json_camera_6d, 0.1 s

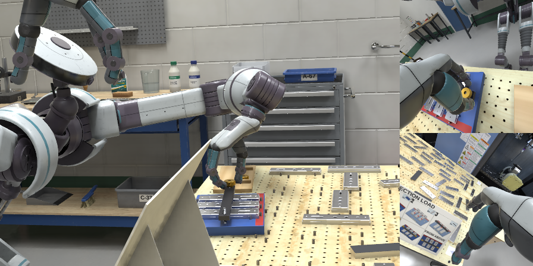R -186 -86 904, 6 98 19, 97 -1 -22, 119, tips 21 -14 152, 30 130 154, 6 130 155. L 76 121 1712, 7 98 20, 86 -16 48, 34, tips 22 -30 153, 34 -84 155, 8 -85 154. Camera 521, -6 -98 -19
{"right": {"position": [-0.186, -0.086, 0.904], "rotation": [0.217, -0.200, 0.955, 0.975, -0.014, -0.224], "gripper": 0.119, "thumb": [0.021, -0.014, 0.152], "index": [0.030, 0.130, 0.154], "middle": [0.006, 0.130, 0.155]}, "left": {"position": [0.076, 0.121, 1.712], "rotation": [-0.504, -0.143, 0.852, 0.861, -0.163, 0.482], "gripper": 0.034, "thumb": [0.022, -0.030, 0.153], "index": [0.034, -0.084, 0.155], "middle": [0.008, -0.085, 0.154]}}

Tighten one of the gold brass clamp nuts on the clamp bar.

{"right": {"position": [-0.187, -0.086, 0.904], "rotation": [0.219, -0.199, 0.955, 0.974, -0.013, -0.226], "gripper": 0.119, "thumb": [0.021, -0.014, 0.152], "index": [0.030, 0.130, 0.154], "middle": [0.006, 0.130, 0.155]}, "left": {"position": [0.076, 0.121, 1.713], "rotation": [-0.847, -0.046, 0.529, 0.527, -0.202, 0.826], "gripper": 0.037, "thumb": [0.022, -0.029, 0.153], "index": [0.034, -0.086, 0.155], "middle": [0.008, -0.088, 0.155]}}
